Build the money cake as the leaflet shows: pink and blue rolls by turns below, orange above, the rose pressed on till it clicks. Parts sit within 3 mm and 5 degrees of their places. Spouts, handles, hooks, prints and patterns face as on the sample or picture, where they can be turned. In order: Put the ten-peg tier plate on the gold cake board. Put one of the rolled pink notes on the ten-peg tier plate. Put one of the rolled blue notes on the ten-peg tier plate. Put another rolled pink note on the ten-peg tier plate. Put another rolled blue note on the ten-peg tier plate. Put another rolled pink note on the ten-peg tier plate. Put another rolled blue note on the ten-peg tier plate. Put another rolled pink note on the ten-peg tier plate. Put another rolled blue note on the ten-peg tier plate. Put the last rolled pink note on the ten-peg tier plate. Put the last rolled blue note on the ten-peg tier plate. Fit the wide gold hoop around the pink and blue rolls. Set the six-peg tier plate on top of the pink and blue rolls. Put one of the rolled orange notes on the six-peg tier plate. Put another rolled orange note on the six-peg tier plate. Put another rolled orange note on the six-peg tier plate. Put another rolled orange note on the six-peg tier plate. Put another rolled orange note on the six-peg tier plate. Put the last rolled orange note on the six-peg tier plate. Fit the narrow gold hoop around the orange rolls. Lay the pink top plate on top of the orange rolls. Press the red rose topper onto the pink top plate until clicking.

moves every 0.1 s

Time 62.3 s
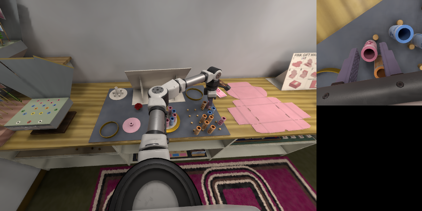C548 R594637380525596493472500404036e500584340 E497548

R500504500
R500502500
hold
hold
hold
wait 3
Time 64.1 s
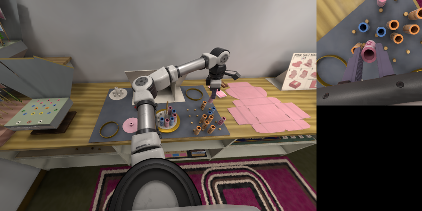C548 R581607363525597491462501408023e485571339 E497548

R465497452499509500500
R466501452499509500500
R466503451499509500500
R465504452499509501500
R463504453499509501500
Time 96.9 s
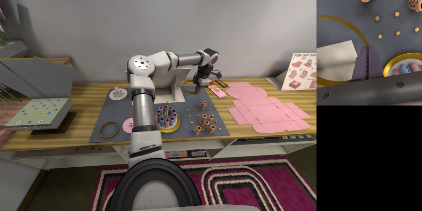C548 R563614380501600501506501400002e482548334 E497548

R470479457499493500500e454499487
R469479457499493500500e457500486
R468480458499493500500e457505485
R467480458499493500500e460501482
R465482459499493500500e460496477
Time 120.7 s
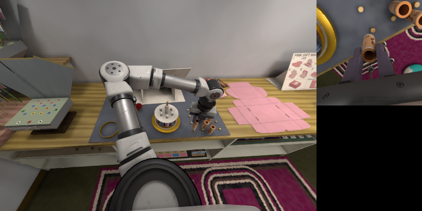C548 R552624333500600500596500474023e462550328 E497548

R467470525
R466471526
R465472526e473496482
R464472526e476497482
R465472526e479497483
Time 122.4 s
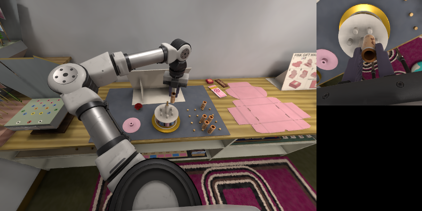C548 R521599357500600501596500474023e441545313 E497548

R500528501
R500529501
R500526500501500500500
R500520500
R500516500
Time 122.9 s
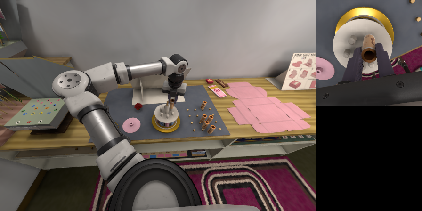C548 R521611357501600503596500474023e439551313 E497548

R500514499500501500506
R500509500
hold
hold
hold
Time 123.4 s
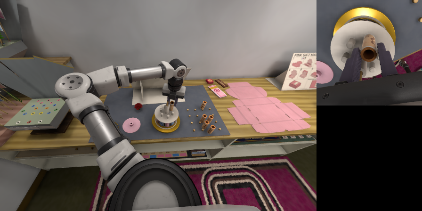C548 R521616357501600504596500473029e439553314 E497548

R500500500
hold
hold
R500490500
R501481499500499500507
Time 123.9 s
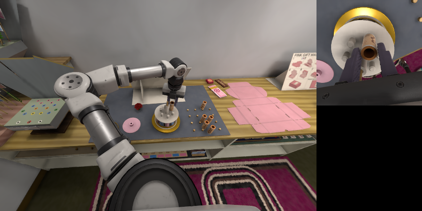C548 R521613357501600504596500473029e439552314 E497548

R505478498
R512483496500499500500
R525492492499498500500
R538500487499496500500
R548507483499495500500
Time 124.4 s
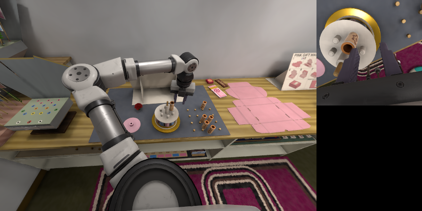C548 R530608354501600503597500476036e446547317 E497548

R552511481499494500500
R553515481499494500500
R553516481499495500500
R552519482499495500500
R550521482499495500500e545510521
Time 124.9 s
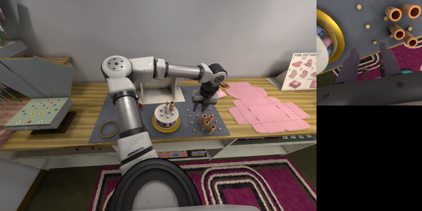C548 R559616343500600501599500487036e467547329 E497548

R545526484499495500500
R539529486499496499500
R526528491500497499500
R513522495
R504512499
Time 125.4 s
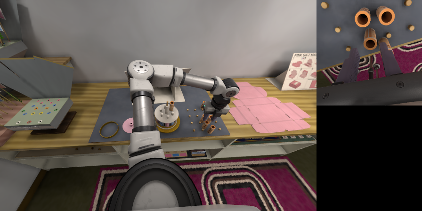C548 R573629337500600500600500492036e483553336 E497548

R501505500
hold
hold
R500508500
R500517500
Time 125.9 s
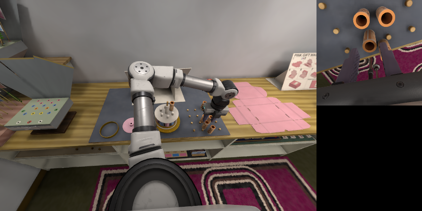C548 R573632337501600500600499492036e484555336 E497548

R500521500
R499518500500500500485
R500512500
R500507500
hold
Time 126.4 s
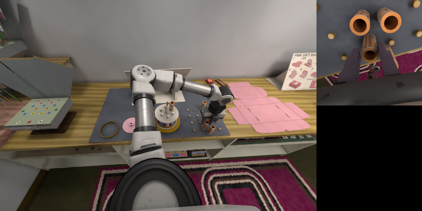C548 R573638338501600500600499492026e484558337 E497548

hold
hold
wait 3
R500492500
R499482500
R494475501500499500500
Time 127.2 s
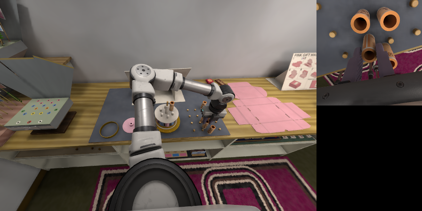C548 R573635337501600500600499492023e484557336 E497548

R487473503500497500500
R475471505500494500500
R464469506500491500500
R457469507500489500500
R455470508499489500500e456495482
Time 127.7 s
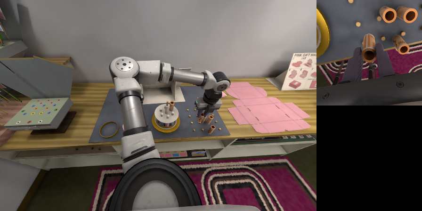C548 R561622340501600500600499502023e469548330 E497548

R454471508499489501500e457505483
R453473509499489501500e458503480
R453473508500489501500
R453473508500489500500
R455474507500489500500
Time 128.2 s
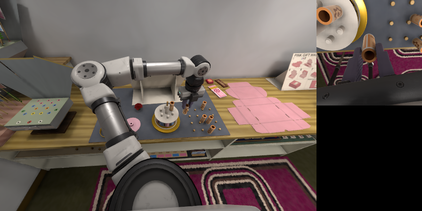C548 R535606345500600500597500523023e448546319 E497548

R459476507500490500500
R468482506500492501500
R478488504500495501500
R489494502
R496498501500499500500
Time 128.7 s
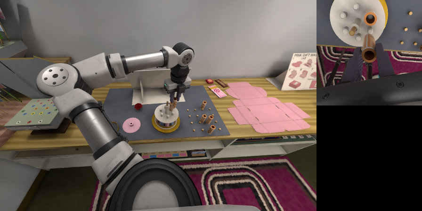C548 R521598347500600500594500534023e439543309 E497548

hold
hold
R501510501
R502520502
R502528502
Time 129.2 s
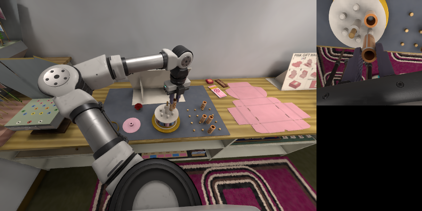C548 R521602348500600500594500535023e439545310 E497548

R501529501
R500526500
R500520500
R500517499e498511503
R500514499
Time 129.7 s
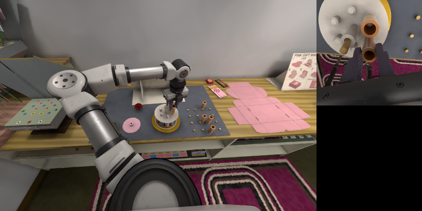C548 R521614348500600500594500535023e438550312 E497548

R499509498
R499503498500500500505
R499500498
hold
hold
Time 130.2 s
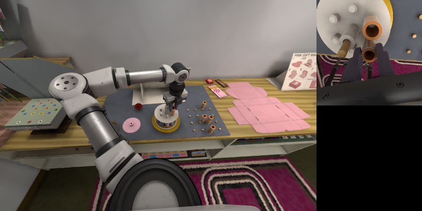C548 R521616347500600500594500535023e437551312 E497548

hold
hold
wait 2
R500491500
R501483500500500500508
R503479499
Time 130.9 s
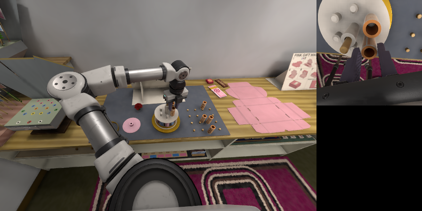C548 R521612347500600500594500535028e438550311 E497548

R508482497
R520489494
R534497490
R544504488
R549508486
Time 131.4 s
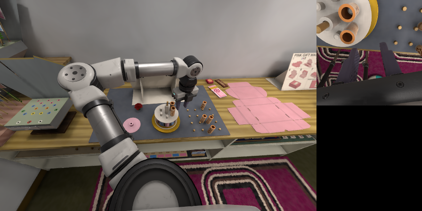C548 R533608343500600500594500535036e446546317 E497548

R551511485
R551513485
R550514486e544505524
R550515486
R549517486
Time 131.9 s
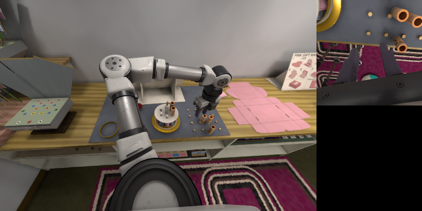C548 R559615335500600500594500535036e469546329 E497548

R547520487
R543524488
R535527490
R523525493
R511520496
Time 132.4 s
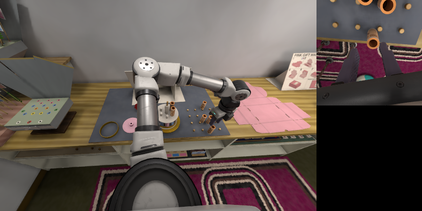C548 R578627330500600500594500535036e489551336 E497548

R504511499
R501504500
hold
hold
R500509500
R500518500
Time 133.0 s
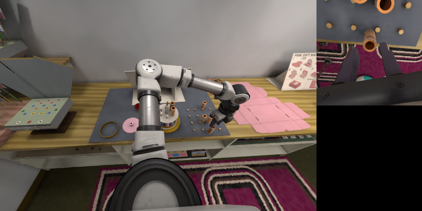C548 R579631329500600500594500535036e490553336 E497548

R500522500
R500518500500500500485
R500512500
R500506500
hold
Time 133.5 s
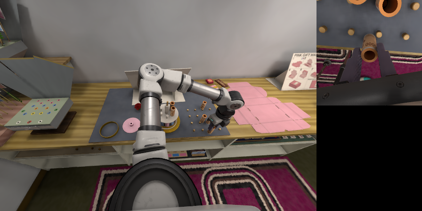C548 R579638329500600500594500535025e492557337 E497548

hold
hold
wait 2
R500491500
R499482500
R493474500500503500500
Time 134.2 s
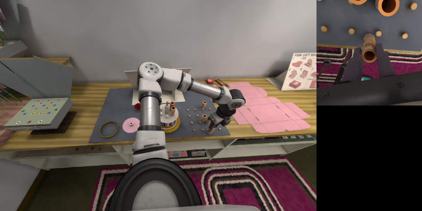C548 R579635329500600500594500535023e491555337 E497548

R485473498500506500500
R473471497500512500500
R463470496500516500500e459489489
R456471496500519500500
R455474496500519500500
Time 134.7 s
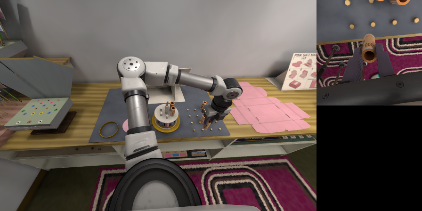C548 R565620328501600500599499514023e474549332 E497548

R455476496500519501500
R455477497500519501500
R456478499499520501500
R456479503499520500500e457506477
R457480507499519500500e460510477
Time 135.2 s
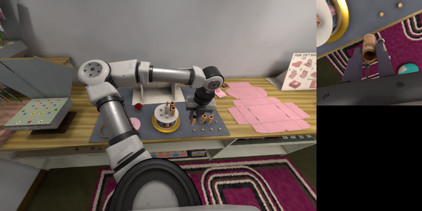C548 R544610327500600500599500483023e451548321 E497548

R458482510500519500500
R459483514500520501500
R459485518500520501500
R461487521500518501500
R465489522500517501500
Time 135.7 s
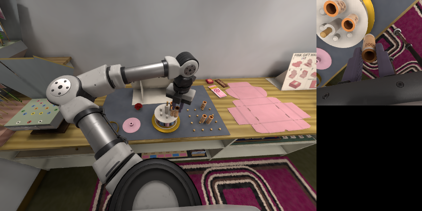C548 R523601334501600500587500451023e435553310 E497548

R473491520500513501500
R482495515500509500500
R491498508500505500500
hold
hold
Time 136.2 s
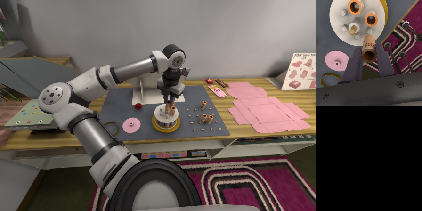C548 R513598342500600500577500436023e431556307 E497548

hold
hold
R500509500
R500519501
R499528501
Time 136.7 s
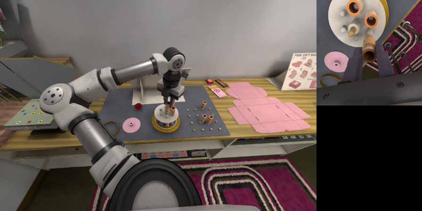C548 R513601342500600500577500436023e431557307 E497548

R499530501
R500526500e498516502
R501520500
R501516500
R500514500500500500505
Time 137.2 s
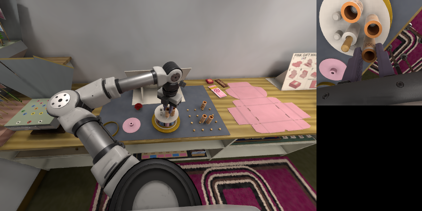C548 R513613342500600500577500436023e430564308 E497548

R500509500
hold
hold
hold
hold
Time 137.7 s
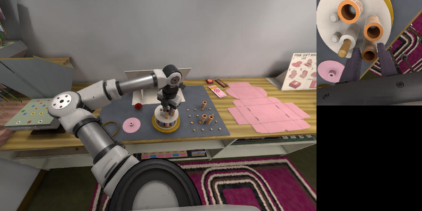C548 R513616342500600500577500436028e429565308 E497548

hold
hold
R499491500
R500482499500500500508
R503476498500501500500
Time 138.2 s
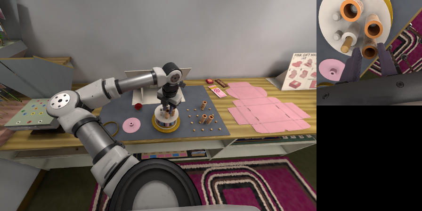C548 R513612342500600500577500436028e429563307 E497548

R509478495
R521486489500503500500
R534496483500505500500
R544506484500507500500
R548513490500508500500
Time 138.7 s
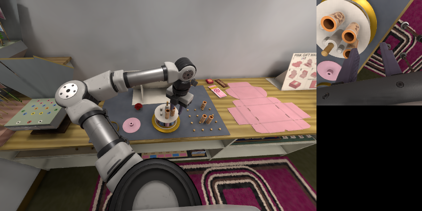C548 R525607336500600500573500431036e438558315 E497548

R550518499500508500500
R550521507500508500500e542509533
R548523512500508499500e544513530
R547523516500508499500e543514526
R546523518500508500500
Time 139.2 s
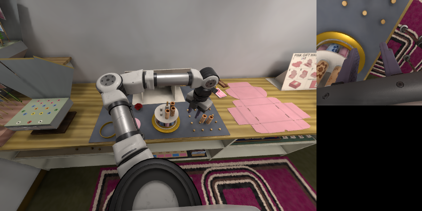C548 R550618339500600500562500422036e460562330 E497548

R545524520500508500500
R542523520500508499500
R538521519501507499500
R530516514501505499500
R521511510501503500500
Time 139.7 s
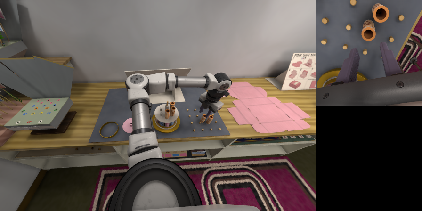C548 R570628348500600500552500415036e480568338 E497548

R510505506
R503502502500501500500
hold
hold
R500509500
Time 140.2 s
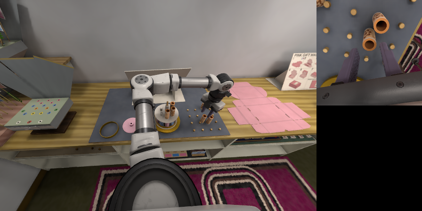C548 R573630349500600500551500414036e483569338 E497548

R500517500
R500521500
R500518500500500499485
R500512500
R500506500
